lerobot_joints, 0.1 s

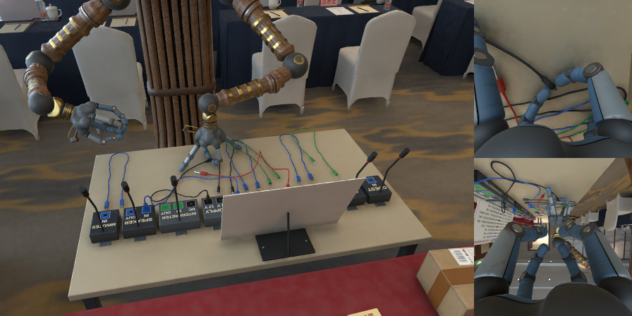R joints 89 56 -97 107 114 -76 -122, 532 -263 224, 0 88 -48, -71 34 62, 38, tips 0 -28 179, 28 0 179, 0 29 179, -28 0 179. L joints 44 58 -114 112 51 -82 99, 500 82 0, 0 0 -100, -93 -37 0, 20, tips 0 20 163, 145 0 159, 0 -20 163, -146 0 157. Torso joints 384. Base. Camera 1773 -47 965, -79 15 -60, 19 98 0
{"right_j1.pos": 89.3, "right_j2.pos": 55.5, "right_j3.pos": -96.5, "right_j4.pos": 107.0, "right_j5.pos": 114.2, "right_j6.pos": -76.1, "right_j7.pos": -122.4, "right_grip.pos": 19, "right_thumb_x.pos": 0.0, "right_thumb_y.pos": -28.4, "right_thumb_z.pos": 178.6, "right_index_x.pos": 28.4, "right_index_y.pos": 0.0, "right_index_z.pos": 178.8, "right_middle_x.pos": 0.1, "right_middle_y.pos": 28.9, "right_middle_z.pos": 178.7, "right_ring_x.pos": -28.1, "right_ring_y.pos": 0.0, "right_ring_z.pos": 178.7, "left_j1.pos": 44.0, "left_j2.pos": 58.4, "left_j3.pos": -114.1, "left_j4.pos": 111.7, "left_j5.pos": 51.3, "left_j6.pos": -82.3, "left_j7.pos": 98.8, "left_grip.pos": 10, "left_thumb_x.pos": 0.0, "left_thumb_y.pos": 19.5, "left_thumb_z.pos": 162.5, "left_index_x.pos": 144.7, "left_index_y.pos": 0.0, "left_index_z.pos": 158.8, "left_middle_x.pos": 0.0, "left_middle_y.pos": -19.7, "left_middle_z.pos": 162.6, "left_ring_x.pos": -146.1, "left_ring_y.pos": 0.0, "left_ring_z.pos": 157.4, "t1.pos": 384.3, "forward.pos": 0.0, "left.pos": 0.0, "turn_left.pos": 0.0}

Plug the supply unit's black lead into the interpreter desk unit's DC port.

{"right_j1.pos": 89.3, "right_j2.pos": 55.5, "right_j3.pos": -96.5, "right_j4.pos": 107.0, "right_j5.pos": 114.2, "right_j6.pos": -76.1, "right_j7.pos": -122.4, "right_grip.pos": 19, "right_thumb_x.pos": 0.0, "right_thumb_y.pos": -27.7, "right_thumb_z.pos": 178.5, "right_index_x.pos": 28.1, "right_index_y.pos": 0.0, "right_index_z.pos": 179.2, "right_middle_x.pos": 0.1, "right_middle_y.pos": 29.0, "right_middle_z.pos": 178.7, "right_ring_x.pos": -27.6, "right_ring_y.pos": 0.0, "right_ring_z.pos": 178.0, "left_j1.pos": 43.9, "left_j2.pos": 58.4, "left_j3.pos": -114.2, "left_j4.pos": 111.6, "left_j5.pos": 51.2, "left_j6.pos": -82.3, "left_j7.pos": 98.8, "left_grip.pos": 6, "left_thumb_x.pos": 0.0, "left_thumb_y.pos": 14.5, "left_thumb_z.pos": 162.5, "left_index_x.pos": 146.0, "left_index_y.pos": 0.0, "left_index_z.pos": 157.1, "left_middle_x.pos": 0.0, "left_middle_y.pos": -14.7, "left_middle_z.pos": 162.6, "left_ring_x.pos": -146.5, "left_ring_y.pos": 0.0, "left_ring_z.pos": 157.7, "t1.pos": 384.3, "forward.pos": 0.1, "left.pos": 0.0, "turn_left.pos": 0.0}
